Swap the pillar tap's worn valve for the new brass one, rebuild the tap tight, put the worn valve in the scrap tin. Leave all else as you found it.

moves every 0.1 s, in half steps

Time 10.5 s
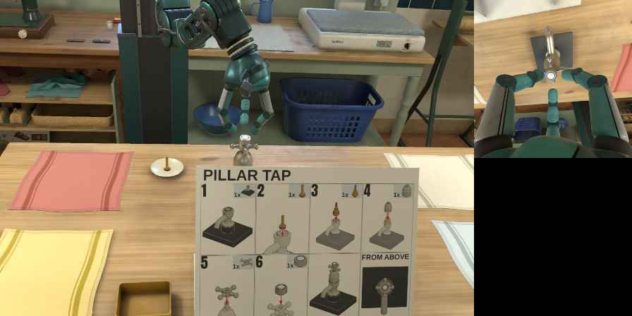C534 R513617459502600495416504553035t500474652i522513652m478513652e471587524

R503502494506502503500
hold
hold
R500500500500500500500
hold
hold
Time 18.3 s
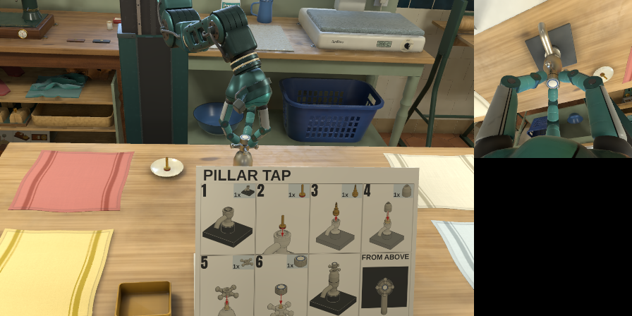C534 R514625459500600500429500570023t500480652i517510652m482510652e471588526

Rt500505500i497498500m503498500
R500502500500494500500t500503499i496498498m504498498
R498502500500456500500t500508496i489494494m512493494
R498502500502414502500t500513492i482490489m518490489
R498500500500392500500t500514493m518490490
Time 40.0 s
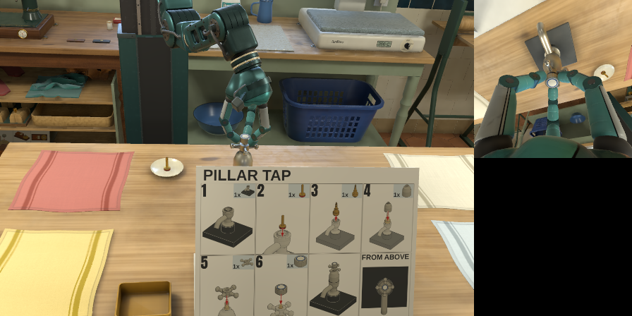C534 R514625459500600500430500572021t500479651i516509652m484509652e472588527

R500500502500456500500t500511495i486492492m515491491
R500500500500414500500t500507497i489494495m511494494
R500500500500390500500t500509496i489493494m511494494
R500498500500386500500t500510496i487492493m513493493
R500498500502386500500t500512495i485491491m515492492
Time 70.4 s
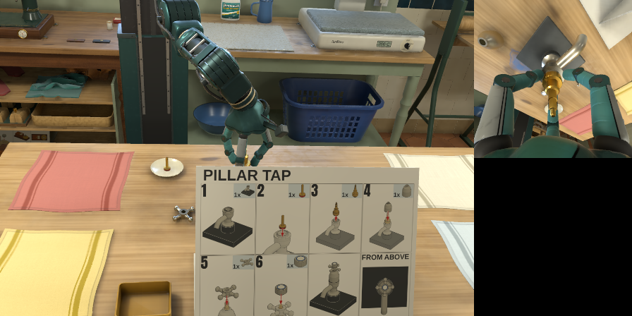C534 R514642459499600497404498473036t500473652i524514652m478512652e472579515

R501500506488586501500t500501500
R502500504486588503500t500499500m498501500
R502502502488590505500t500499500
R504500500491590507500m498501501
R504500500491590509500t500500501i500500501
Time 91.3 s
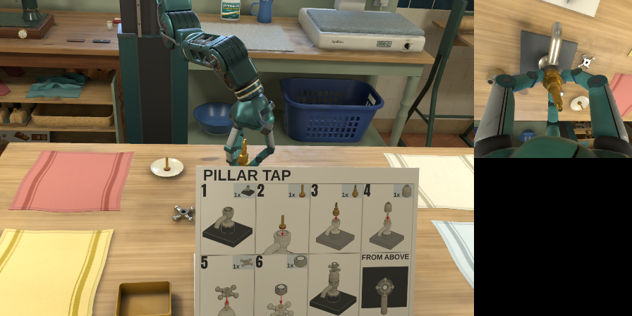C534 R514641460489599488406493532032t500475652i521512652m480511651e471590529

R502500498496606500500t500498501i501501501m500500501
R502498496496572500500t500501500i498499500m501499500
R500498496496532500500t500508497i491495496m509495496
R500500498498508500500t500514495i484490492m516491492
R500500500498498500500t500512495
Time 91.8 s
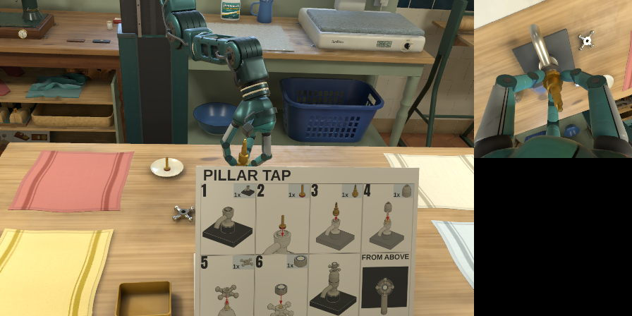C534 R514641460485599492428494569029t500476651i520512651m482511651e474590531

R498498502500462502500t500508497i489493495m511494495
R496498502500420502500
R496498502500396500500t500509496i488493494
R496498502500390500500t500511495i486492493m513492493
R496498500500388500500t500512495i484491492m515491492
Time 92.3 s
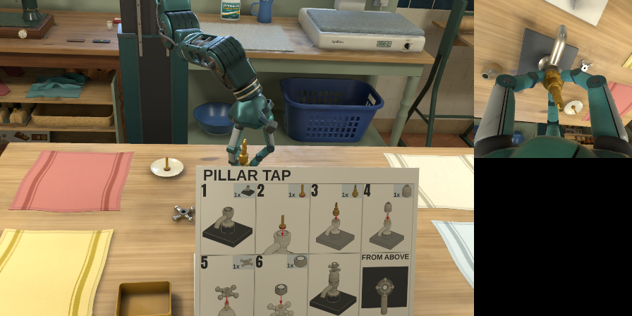C534 R514641460493598483400493500029t500476651i520512651m482510651e470590529

R496498500502388500500t500513495i483490491
R496498500502388500500
R498498500502390500500
R498498500502390500500
R498498498500396500500
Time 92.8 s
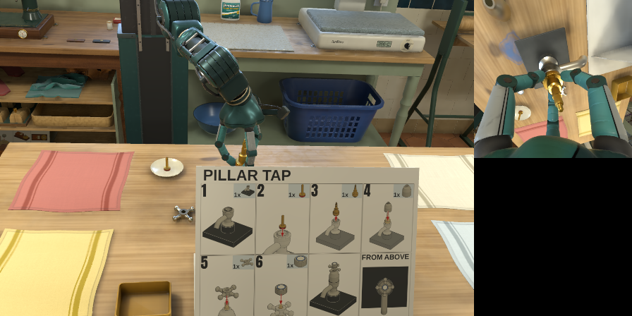C534 R514641459510598486445494417028t500476651i520512651m482510651e471579515

R498498500500430500500
R500498502500470500500
Rt500510496i485492493m513492494
Rt500508497i488493494m511494495
Rt500507497i489494495m510494496
Rt500503499i496498498m504498498
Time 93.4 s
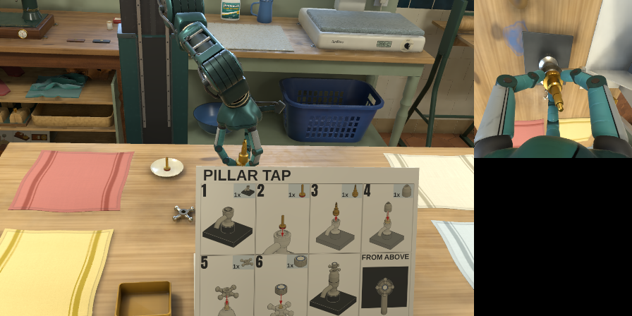C534 R514641459513598489465494407029t500476651i520512652m482511651e474571509

R500498502500504500500t500499500i501500500m500500499
R500500502500538500500m499500500
R500500502500580500500t500499500i501500500m499500500
R500500504500604500500
R502498504500610500500
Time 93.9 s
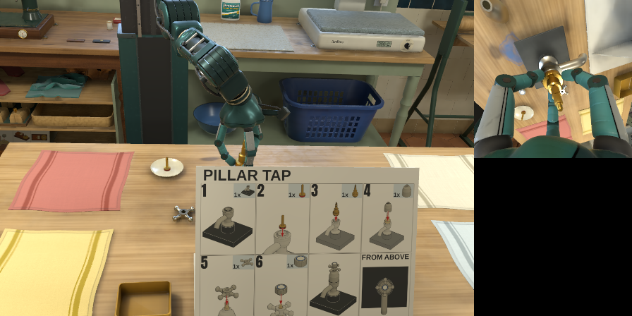C534 R513641459506599484427494432033t500474652i522513652m480512652e471581517

R504500502498610500500
R504500500498610500500
R504502500498610498500
R502500500498610498500
R502500500498608500500t500501500
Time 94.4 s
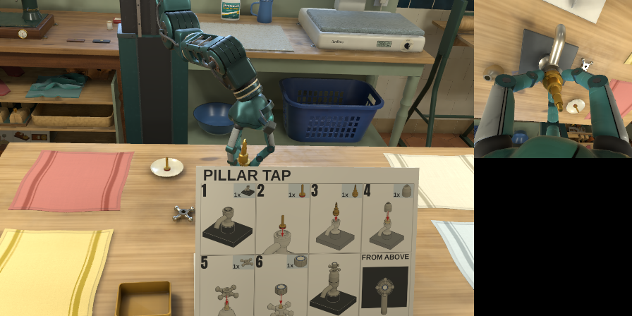C534 R514641460490599486403494524034t500474652i522513652m479512652e471591529

R502500498500604500500t500499501i499500501m500500501
R502500498500572500500i497498501m502499501
R502500500498532500500
R500500500498508500500t500505499i495497498m505497498
R500500500500498500500t500511496i489493494m512493494
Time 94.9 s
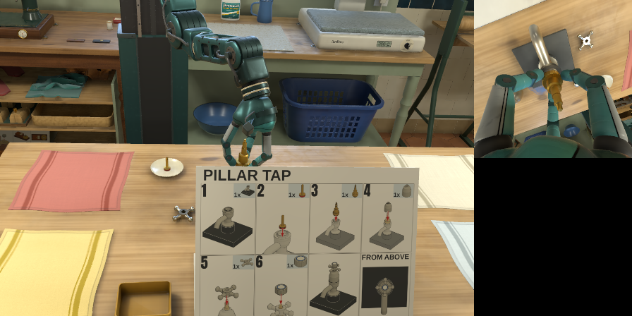C534 R514641460484598492428494569032t500474653i520512653m480512653e474590531

R500500500500462500500t500516493i482490489m518489489
R498500502500420500500t500509496i489493494m513493494
R498498502500394500500t500509496m512493494
R498498502500390500500t500511496i487493493m514492493
R498498500500390500500t500512495i485491492m515491492
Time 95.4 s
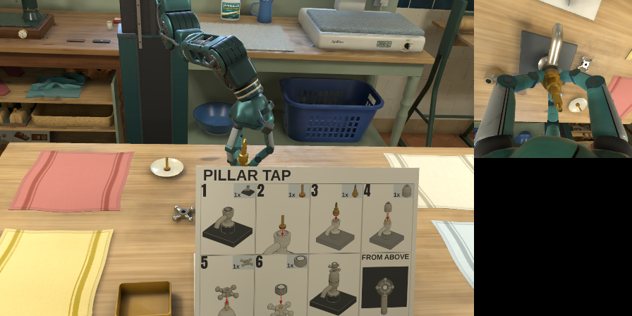C534 R514641460492598484401493510028t500476652i519511652m482511651e470590529

R498498500502388500500t500513494i484491491m516491491
R498498500502388500500
R498498500502390500500
R498498500500390500500
R498498500500394500500
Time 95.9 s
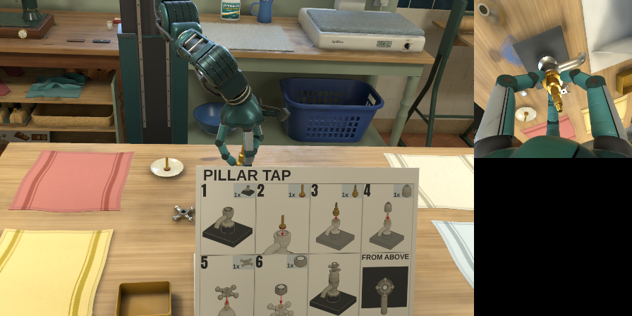C534 R514641459509598485437494422027t500477651i519511651m482511651e471579515

R500496502502430500500
R500496504502470500500
hold
hold
R498498504500500500500
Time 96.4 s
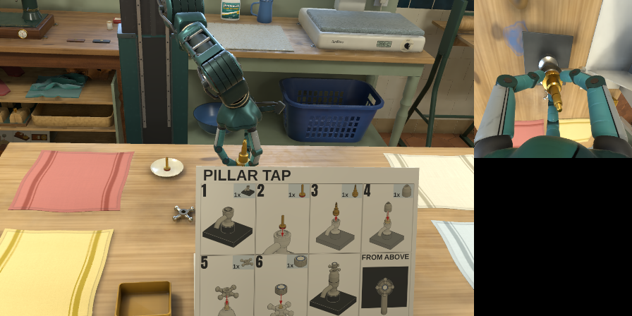C534 R514641459514598489465495406028t500477651i519511651m482511651e474570509

hold
hold
hold
R501498506t500511495i485492492m515492492
R501496506498508502500t500505498i493496497m507496497
R503498506502542504500t500499500i501500500m500500501
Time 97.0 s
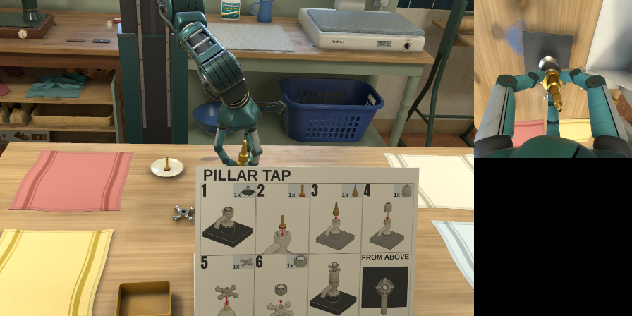C534 R514641459513599489464494407028t500476651i519511651m481511651e474571509

R503498506505580506500t500499500m499500500
R503498506506602505500t500498500i501501500m499501500
R504498504508608503500
R504500500508610501500
R502502500508610499500t500501500
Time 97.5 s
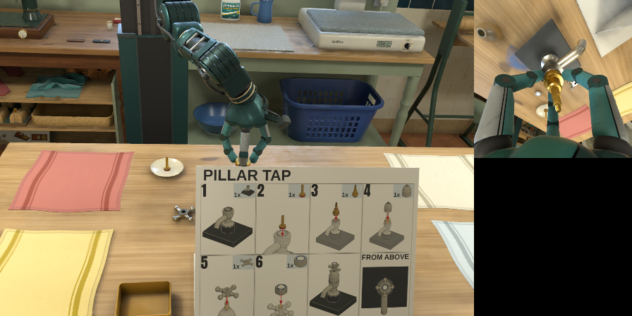C534 R514641460499600491407496463034t500474651i522513652m480512652e471582519

R500502500508608495500i498499499
R500500500507608493500m500500499
R500498500507606493500
R500500500505600494500t500499501i501501501m501499501
R500500500502566496500
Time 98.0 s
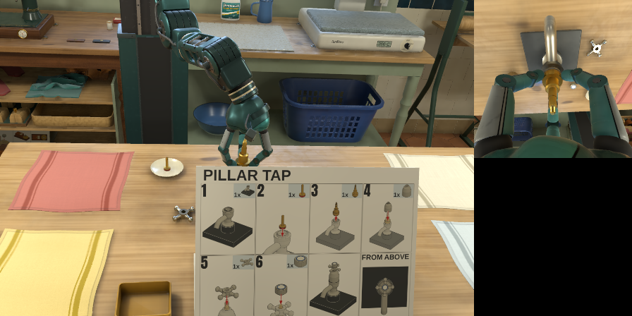C534 R514641460499600500415499553033t500474652i521512652m480512651e470590528

R502500500500528498500m502499501
Rt500503499i496498499m503498499
R500500498498494500500t500512496i486492494m513493494
R500498498498456500500t500518492i478487488m521488488
R498496500500414500500t500513495i483490492m517490491
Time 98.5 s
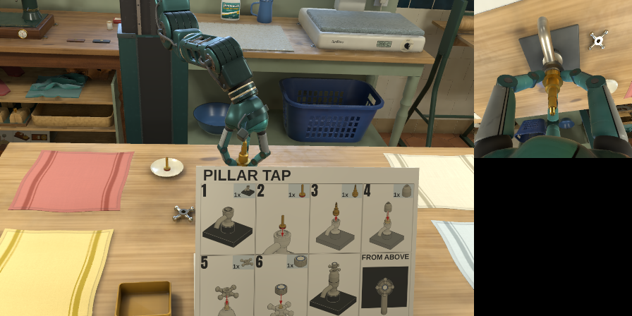C534 R514641460500600500416500554028t500476652i519511652m482510652e469590528

R500496498500390500500t500513494i483491491
R500494498500386500500t500515493i481489489m518489489
R500492498500384500500t500517492i479488488m521488487
R502492500502392498500i478487487m522487486
R502492502502430498500
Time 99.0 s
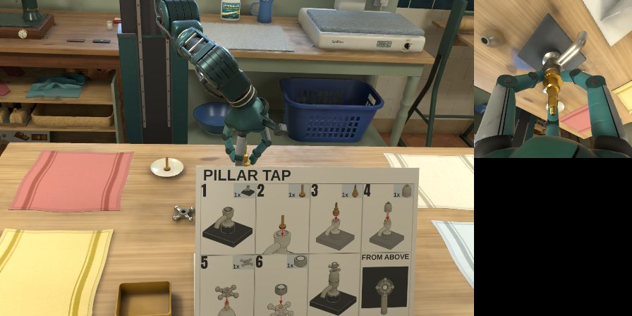C534 R514641460499600500409499459027t500477651i519511652m482510652e472577513

R502492502t500517492
hold
hold
hold
R500480498
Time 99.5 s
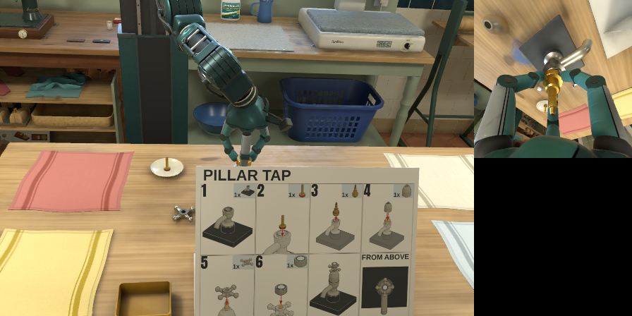C534 R514640460500600500414500449027t500477651i519511652m483510651e473574511

R500460500
R498444504
R497446514
R494468529
R492502545
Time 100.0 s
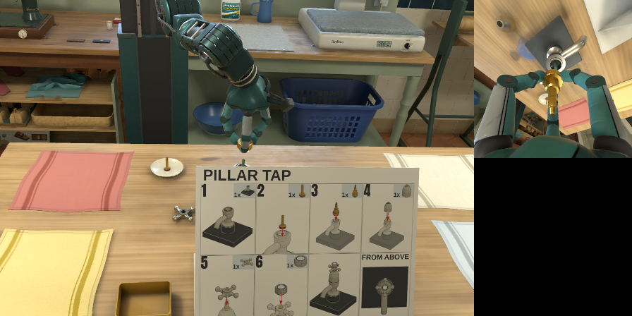C534 R514629461500600500414500449027t500477651i519511652m483510651e472577514

R491540561500502500500
R490566569
R488582573500504500500
R488586571
R488590569502502500500
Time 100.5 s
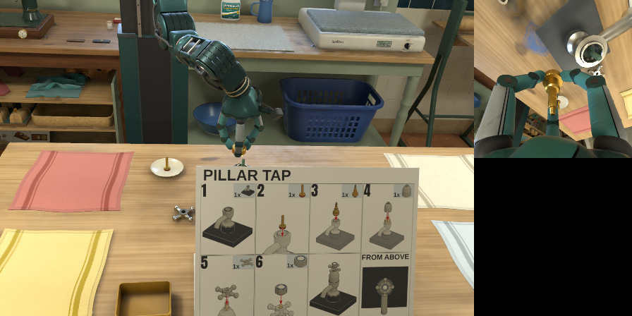C534 R511646480500600500413500451027t500477651i519511652m483510651e467592531

R490590567502502500500
R491588559500502500500
R492582549
R495568533
R497552516
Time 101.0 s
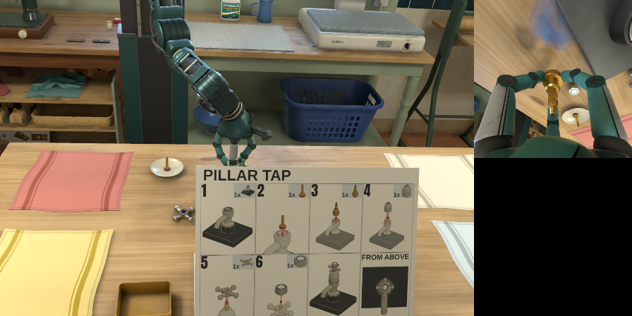C534 R509668493500600500412500452027t500477651i519511652m483510651e463599542

R498536504
R498526500
R500512500
hold
R500498500
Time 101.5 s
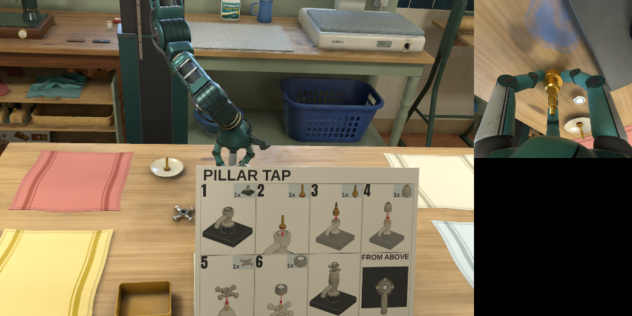C534 R509674494500600500412500452027t500477651i519511651m483510651e463599542

hold
R500500500t500513494i483491491m516491491
Rt500505498i494497497m506497497
Rt500499500i501500500m499500500
Rt500499500
R500496500t500498500i501501500m499501500
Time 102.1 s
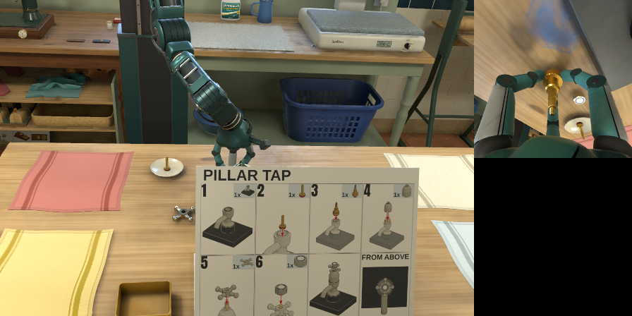C534 R509674494500600500412500452031t500475652i521512652m481511652e463599542

R500480500t500498500i502501500m499501500
R500462500500502500500t500494500i505503500m494504500
R500444500t500494500i506503500m491505500
R498434502t500496500m493504500
R500430500
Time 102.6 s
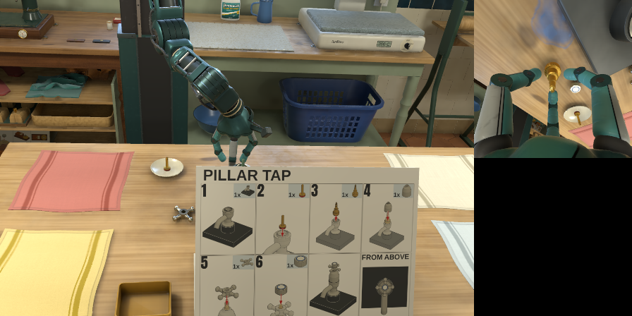C534 R509663494500600500412500453045t500469652i526515652m473515652e462600544

R500428498
R501418494t500500501
R503408486
R505404467500498500500
R507410445t500503500i499499501m502499501
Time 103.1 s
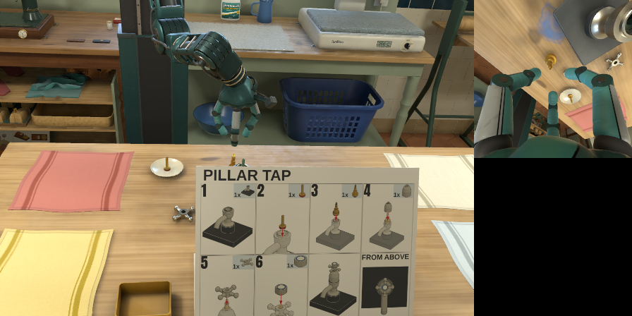C534 R509641491501600499412500452047t500468653i527516652m472516652e464598540

R513434417502498502500t500508500i494496501m507496501
R517462398502496502500t500512499i490494500m510494500
R517484394t500503499i497498499m503498499
R516498402t500507498i492495497m508495497
R511506425498498500500t500501500i498499500m502499500
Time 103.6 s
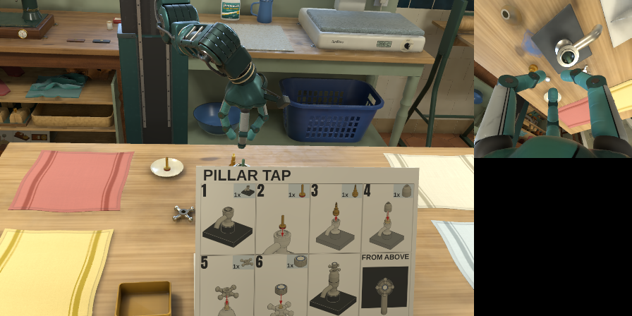C534 R513631467500600501413500450030t500477652i520512652m480512652e471581518

R507510447t500503501i497498501m503498501
R504510474t500499501i500500501m500500501
R501508490t500507497i491495496m509495496
Rt500501500i499499500m501499500
Rt500506497i492495496m508495496
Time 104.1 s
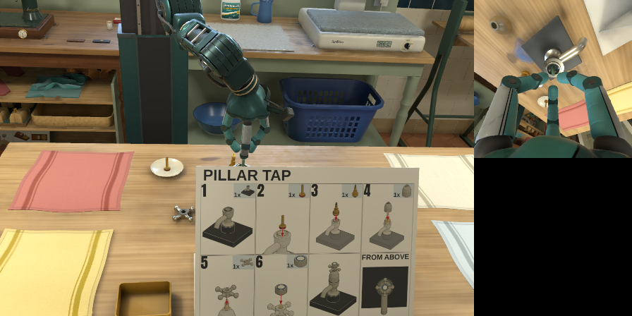C534 R514633460500600500414500450017t500482651i514508651m486508651e473574511

Rt500510496i487492493m514492493
Rt500498502i503502502m497502502
R500502500t500495503i507504504m493504504
R502516498500498500500
R502530498
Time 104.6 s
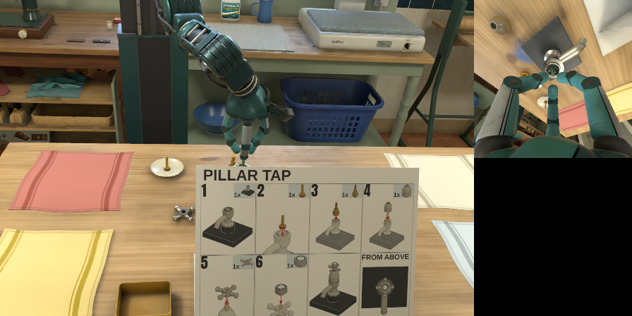C534 R514635459500600500414500449018t500482652i515509652m485509652e473574511

R500534500
R500530500
R500516500500498498500
R500506500t500503500i498499500m503498500
R500500500500500500500t500505500i496498500m505497500
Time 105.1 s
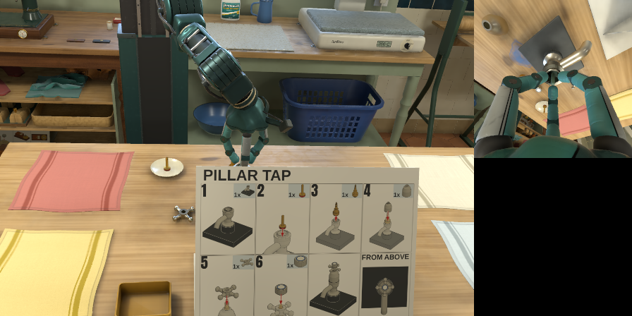C534 R514641459500600500415500448020t500482652i516509652m484509653e473573510

hold
Rt500505500i496497500m505497500
Rt500505500i496497500m505497500
Rt500505500i496497500m505497500
Rt500505500i495497500m505497500
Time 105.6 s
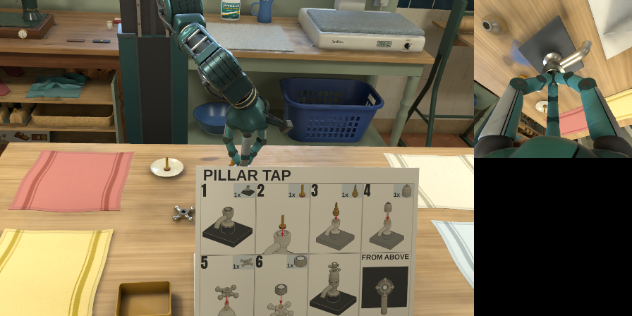C534 R514641459500600500414500448005t500489653i511506653m491505653e473573510

Rt500501500i497498500m501499499
Rt500503498i495497497m505497496
Rt500506496i491495494m510494494
Rt500508495i490495493m511494493
R500498500t500506497i493496496m508495496
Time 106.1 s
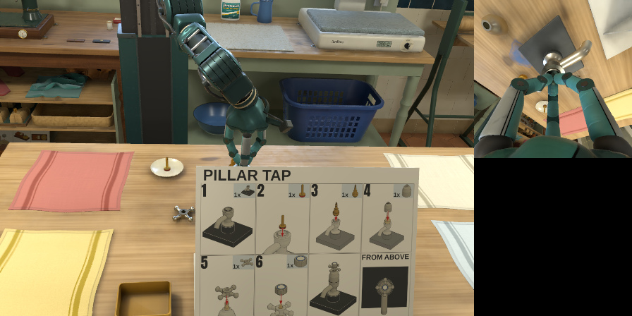C534 R514641459500600500414500448003t500490652i509505653m492504653e473573510

R500482500i493496496
R498464500
R492450503500502500500
R484448505
R467470511
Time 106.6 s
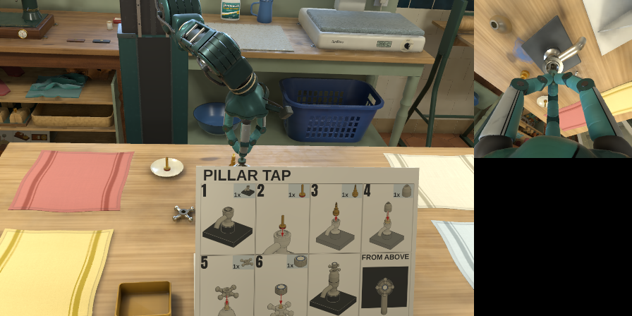C534 R513633460500600500414500449003t500491652i509505652m492504653e472575512

R449504518502502500500t500507496i491495494m509494494
R436538524502504500500t500508496i490494494m511494493
R428558526
R424572527500502500500m510494494
R426576527500504502500m510494494
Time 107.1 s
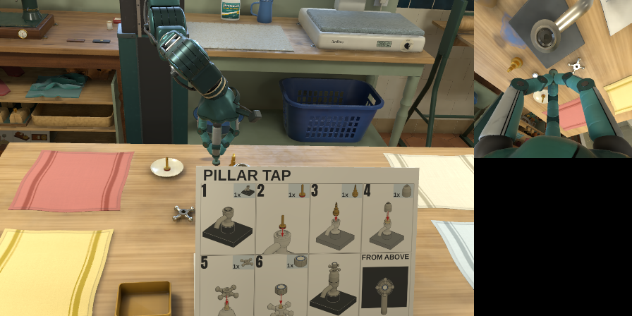C534 R496641466501600500413501451002t500491652i509505652m493504652e462587520

R428578524500504502500
R432580524i490494494
R440580521500502500500
R451574518
R469560511500502500500
